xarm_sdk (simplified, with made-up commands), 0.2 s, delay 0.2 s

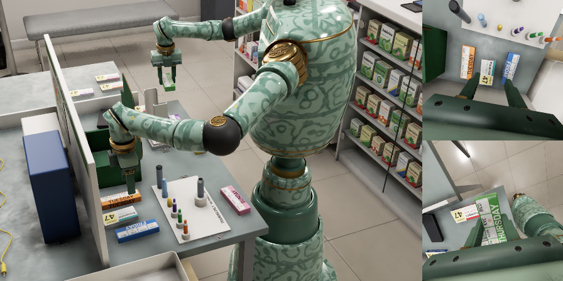R 482 -240 122, 0 0 -100, -93 -38 0, 39. L 455 421 132, -2 -1 -100, -49 87 0, 54. Base. Camera 81 1521 1023, 11 -83 -55, -99 -13 1
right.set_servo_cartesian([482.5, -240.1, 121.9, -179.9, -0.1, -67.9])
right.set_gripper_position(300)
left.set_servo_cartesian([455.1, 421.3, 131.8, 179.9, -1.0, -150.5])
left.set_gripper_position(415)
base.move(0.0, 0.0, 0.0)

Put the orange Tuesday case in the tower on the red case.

right.set_servo_cartesian([482.4, -239.4, 121.9, -180.0, -0.1, -67.8])
right.set_gripper_position(224)
left.set_servo_cartesian([503.4, 402.6, 86.2, 179.9, -0.4, -150.4])
